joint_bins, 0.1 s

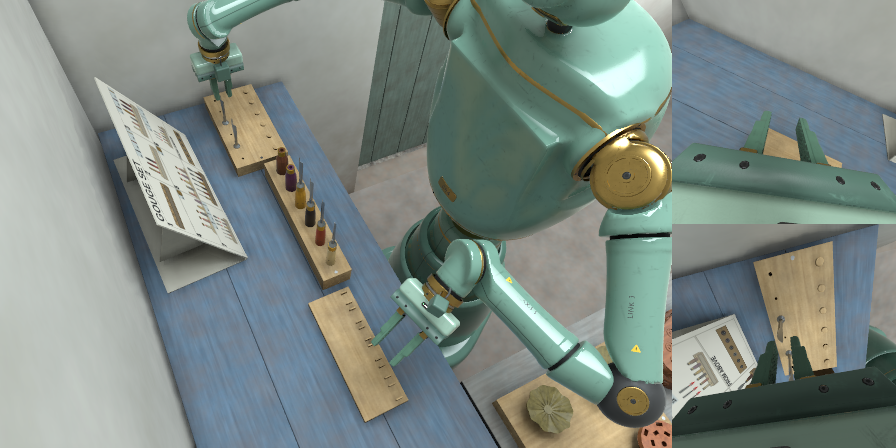R joints 58 65 -58 76 107 -101 -51, 472 -507 910, -1 -1 -100, -100 0 1, 20. L joints 45 55 -72 138 37 -113 -54, 438 246 965, 78 19 -60, 24 -97 1, 36. Torso joints 361. Base. Camera 688 425 1814, -28 -45 -85, -89 45 6

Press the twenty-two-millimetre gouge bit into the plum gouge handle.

128 127 128 124 128 128 126 46 128 128 128 128 128 128 128 83 128 128 128 128
